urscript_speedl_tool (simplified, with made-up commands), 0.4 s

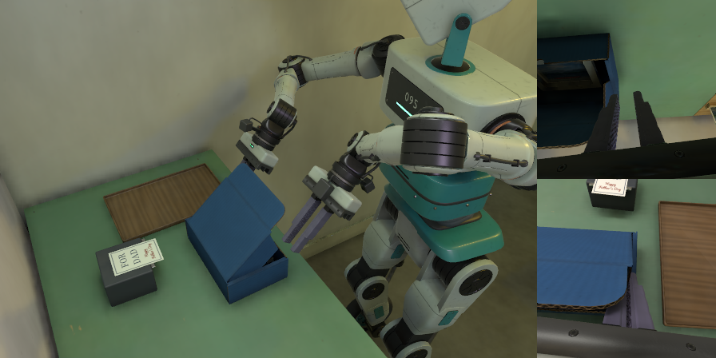R -107 787 901, -54 77 -34, -45 7 89, 2. L 55 742 696, -58 75 -33, 55 5 -83, 22. Base. Camera 895, 0 63 78, 100 0 0

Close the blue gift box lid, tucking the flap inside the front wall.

right: speedl(in_tool([0.000, 0.000, 0.000, 0.00, 0.00, 0.00]), a=5)
right: rq_move(249)
left: speedl(in_tool([-0.131, -0.080, -0.086, 0.17, 0.51, 0.09]), a=5)
left: rq_move(217)
set_base([0.000, 0.000, 0.000])
